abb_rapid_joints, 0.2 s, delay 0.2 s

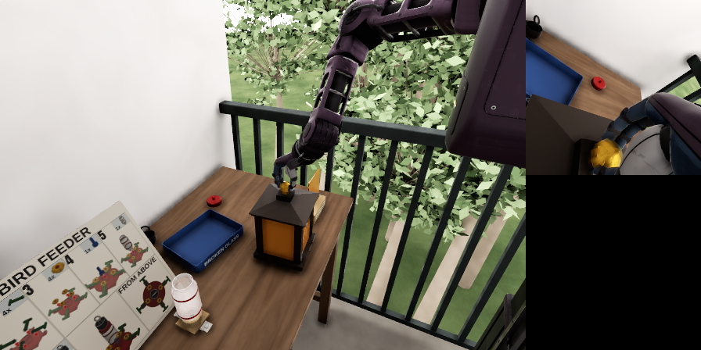R joints 83 32 -140 107 -160 63 -46, 452 -160 994, 0 0 -100, 95 -30 0, 22, tips 12 21 104, 20 56 105, 5 56 105, -8 36 47, -18 35 42. Torso joints 921. Base. Camera 127 430 1450, 47 -70 -53, -84 -54 -4
MoveAbsJ [82.6,31.6,-140.2,107.3,-159.9,63.3,-45.6], vmax, fine, tool0;
g_MoveTo 22.2;
Set_thumb [12.2,21.2,104.3];
Set_index [19.5,55.9,105.2];
Set_middle [4.7,56.1,105.4];
Set_ring [-8.5,35.7,46.6];
Set_little [-18.3,34.9,42.5];
Set_torso [921.1];
Set_base [0.0,0.0,0.0];

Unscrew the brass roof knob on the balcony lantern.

MoveAbsJ [80.8,32.8,-137.1,107.2,-158.6,65.5,-46.6], vmax, fine, tool0;
g_MoveTo 8.6;
Set_thumb [12.1,23.1,103.8];
Set_index [19.6,54.9,104.7];
Set_middle [4.7,55.1,104.9];
Set_ring [-9.0,35.2,47.1];
Set_little [-17.7,34.1,43.1];
Set_torso [922.3];
